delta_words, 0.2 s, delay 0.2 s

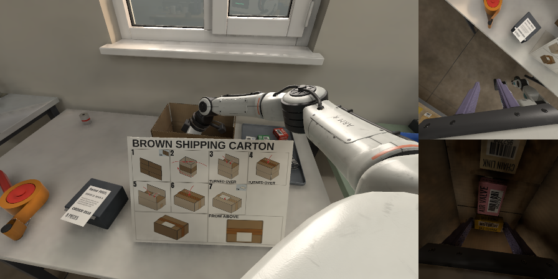R -121 550 568, -48 87 7, -15 0 -99, 87. L -416 241 -4, 0 100 0, 78 0 63, 49. Base. Head -38 40. Camera 578, 0 65 76, 100 0 0

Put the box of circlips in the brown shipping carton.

R up 9 tipaway 0 close 1 L right 0 B500500500
